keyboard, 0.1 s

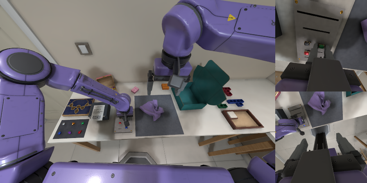R 96 265 219, 0 100 0, 100 0 -3, 94. L -76 610 257, 0 100 0, 100 0 5, 24. Base. Camera 645, 0 78 63, 100 0 0

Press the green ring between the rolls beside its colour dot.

L> x24
